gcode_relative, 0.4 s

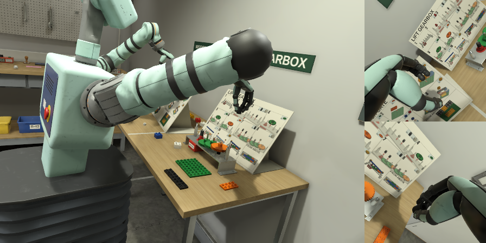R 499 -227 281, 0 -1 -100, 98 -18 0, 8, tips 12 28 105, 20 49 105, 5 48 105. L 488 260 322, 1 0 -100, -94 33 -1, 46, tips 13 -10 105, 20 -68 105, 6 -69 105. Base. Camera -141 -779 466, 56 77 -30, 82 -55 13

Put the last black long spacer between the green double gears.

T1 G91 G1 X25.6 Y82.4 Z-44.4 A0.0 B0.0 C13.0 S0.0
